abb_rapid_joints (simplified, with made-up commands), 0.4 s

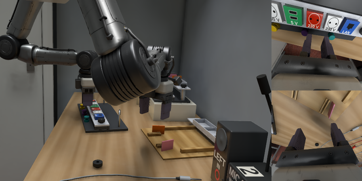R joints 14 31 -53 114 29 -96 25, 330 -139 123, 0 0 -100, 53 -85 0, 69. L joints -29 18 -25 124 3 -90 27, 171 177 80, 0 0 -100, -6 -100 0, 28. Torso joints 552. Camera -14 -864 362, 35 91 -21, 94 -34 6
T_ROB_R: MoveAbsJ [13.9,30.7,-53.1,113.6,29.4,-96.0,25.1], v10, fine, tool0;
T_ROB_R: g_MoveTo 68.9;
T_ROB_L: MoveAbsJ [-29.3,18.4,-24.7,124.4,2.5,-90.1,27.1], v10, fine, tool0;
T_ROB_L: g_MoveTo 27.6;
Set_torso [551.8];

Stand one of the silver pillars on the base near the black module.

T_ROB_L: MoveAbsJ [-29.6,29.4,-11.7,124.0,18.6,-87.0,20.8], v300, fine, tool0;
T_ROB_L: g_MoveTo 35.6;
